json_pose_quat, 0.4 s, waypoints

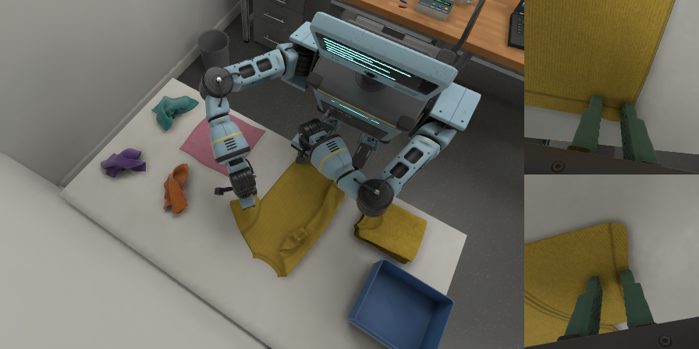R 543 -193 814, 0 0 -100, -61 -79 0, 22. L 261 -96 814, 0 0 -100, -10 -99 0, 20. Base. Camera 830 57 1898, -35 -22 -91, -54 84 1
{"right": {"position": [0.543, -0.193, 0.814], "rotation": [0.000, -0.947, 0.323, -0.001], "gripper": 0.022}, "left": {"position": [0.261, -0.096, 0.814], "rotation": [0.001, 0.999, -0.050, -0.002], "gripper": 0.020}, "base": [0.000, 0.000, 0.000]}

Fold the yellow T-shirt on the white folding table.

{"right": {"position": [0.546, -0.189, 0.811], "gripper": 0.010}, "left": {"position": [0.262, -0.090, 0.811], "gripper": 0.010}}
